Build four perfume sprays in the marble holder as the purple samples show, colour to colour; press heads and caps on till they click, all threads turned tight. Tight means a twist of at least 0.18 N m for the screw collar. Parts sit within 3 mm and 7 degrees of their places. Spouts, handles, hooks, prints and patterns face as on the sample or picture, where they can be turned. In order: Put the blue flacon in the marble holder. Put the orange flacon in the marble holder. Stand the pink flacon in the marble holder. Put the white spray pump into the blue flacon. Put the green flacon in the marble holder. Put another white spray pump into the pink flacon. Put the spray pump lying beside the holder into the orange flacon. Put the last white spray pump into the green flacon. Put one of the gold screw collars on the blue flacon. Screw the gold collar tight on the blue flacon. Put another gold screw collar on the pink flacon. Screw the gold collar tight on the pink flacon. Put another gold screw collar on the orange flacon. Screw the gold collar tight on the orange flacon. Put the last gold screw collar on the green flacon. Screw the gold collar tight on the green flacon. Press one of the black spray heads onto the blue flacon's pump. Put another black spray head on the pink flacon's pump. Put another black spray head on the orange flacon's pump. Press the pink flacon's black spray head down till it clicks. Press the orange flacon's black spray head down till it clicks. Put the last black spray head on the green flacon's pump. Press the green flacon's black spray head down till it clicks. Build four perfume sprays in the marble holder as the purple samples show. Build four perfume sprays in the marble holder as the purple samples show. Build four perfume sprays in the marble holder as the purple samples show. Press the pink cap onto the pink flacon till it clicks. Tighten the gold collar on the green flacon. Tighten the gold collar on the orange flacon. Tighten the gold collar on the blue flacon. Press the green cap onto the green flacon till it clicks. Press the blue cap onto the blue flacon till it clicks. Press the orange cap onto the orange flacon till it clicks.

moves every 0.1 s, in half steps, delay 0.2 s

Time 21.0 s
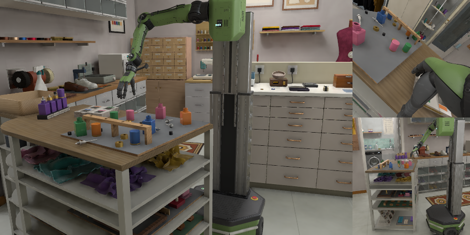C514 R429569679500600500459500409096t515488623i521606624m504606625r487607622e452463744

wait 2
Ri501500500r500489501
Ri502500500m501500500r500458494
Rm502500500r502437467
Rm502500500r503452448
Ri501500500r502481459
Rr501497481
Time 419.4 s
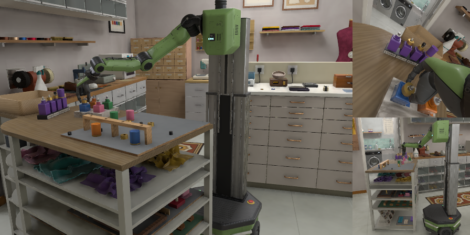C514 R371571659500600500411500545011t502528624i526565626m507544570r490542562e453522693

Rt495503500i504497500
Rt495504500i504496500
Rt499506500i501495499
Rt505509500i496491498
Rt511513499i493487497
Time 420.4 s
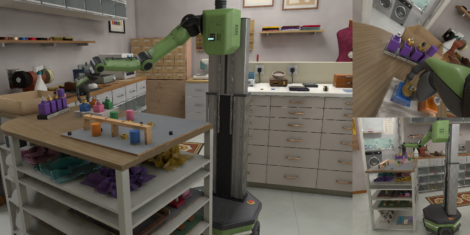C514 R371571659500600500411500546003t501534624i530560626m507544570r490542562e453522693

hold
Ri495490496
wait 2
Ri495490496
Rt505507499i497492497
Rt499499500i501499499
Rt496495500i504503500
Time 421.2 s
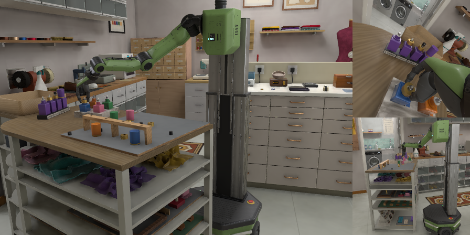C514 R371572659500600500411500545004t502534624i527561625m507544570r490542562e453522693

Rt499494500i501504500
Rt505492500i496506500
Rt511492500i489506500
Rt514494500i487505500
Rt498501500i501499500
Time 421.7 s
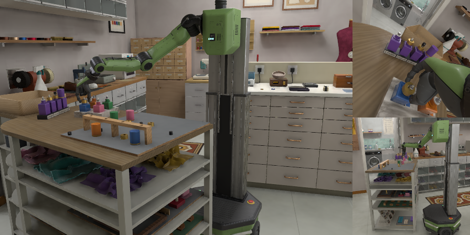C514 R371571659500600500411501546014t502526624i527566625m507544570r490542562e453522693

Rt501501500i498501500m500499502r500499502
Rt505500500i496502500m499499504r500498504
hold
Rt504497500i496503500r500499502
R500498500502498501500
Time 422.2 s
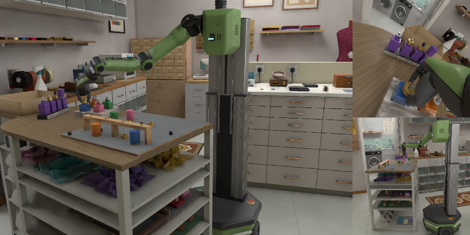C514 R371571659500600500411501546019t512523624i517570625m506543573r490541565e453522693

Ri499501500
hold
R500500500500500500500
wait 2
Rt501504500i500496500
Rt501505500i500495500
Ri500495500
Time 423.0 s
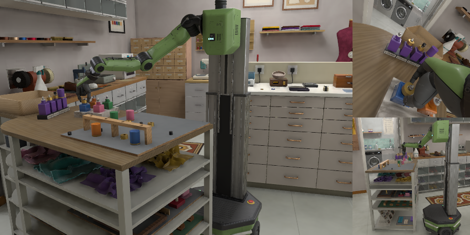C514 R371571659500600500411500545022t514521624i515572625m506543574r490540566e453522693

Rt500504500i500495500
Rt500501500i500495500
Ri500498500
Rt501505499i501495498r500500499
Rt501511497i501491497m500500497r500500497
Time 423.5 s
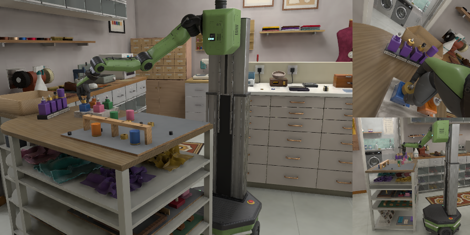C514 R371571659500600500411500545015t515525624i515567626m506543574r490540566e453522693

Rt501514497i501488497
Rm500500497r500500497
Ri502488497m500500497r500500497
Rm500500497
Rm500500497r500501497
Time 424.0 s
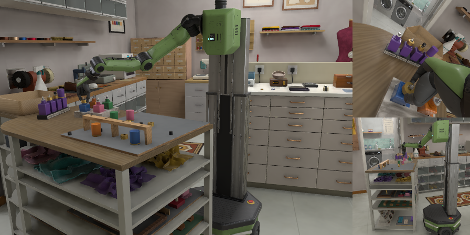C514 R371571659500600500411500545013t515526624i515565625m506543571r490540563e453522693

hold
Rm500500497r500501497
hold
Rm500500497r500501498
hold
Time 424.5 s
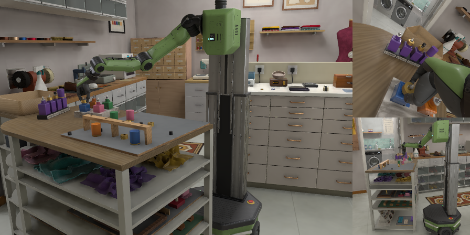C514 R371571659500600500411500545013t515526624i516565625m506544567r490541558e453522693

hold
Rm500501499r500501499
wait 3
Rt501507498i501493498m500500501r500500501
Rt500496500i500504500m500500502r500499502
Rt498495500i502505500m500500503r500499503
Rt492498500i507503500m500500503
Rt487503500i513498500r500500502
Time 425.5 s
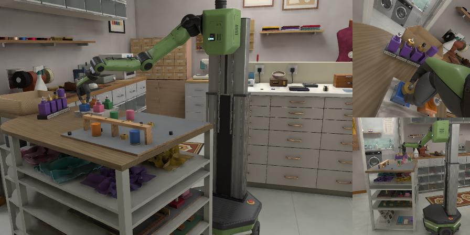C514 R371571659500600500411500545015t515525624i516566625m506545564r490543556e453522693

Rt485507500i514493500m500500502
Rt490508500i509492500r500500501
Rt499510500i501491499m500500502r500500501
Rt507512499i494488497
Rt511513498i492486496r500500501
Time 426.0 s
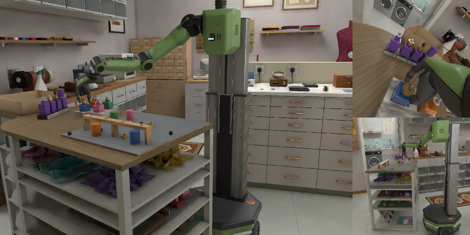C514 R371571659500600500411500545011t498528624i532563626m506544568r490542559e453522693

Rt512508500i494489497
Rt511507500i494490497
Rt512507499i493490496
Rt512507498i492490496r500499501
Rt514508497i493490495m500500501
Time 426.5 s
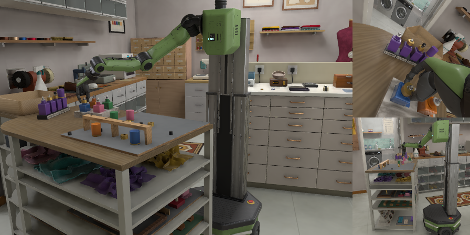C514 R371571659500600500411500545004t502534624i529560626m506544569r490542561e453522693

Rt514509497i493489495
Rt514510497i494489496
Rt511509497i495490497
Rt510509497
Rt506492501i498508501
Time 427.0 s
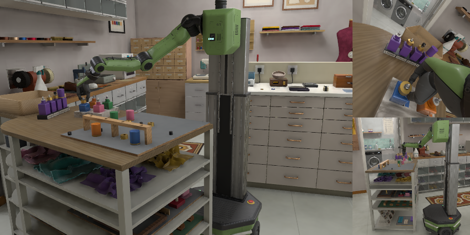C514 R371571659500600500411500545004t510533623i519559624m506544570r490541562e453522693

Rt505489501i498512501
Rt505490501i498512501
Rt498495501i504506501
Rt488500500i511500500
Rt483506500i516494500
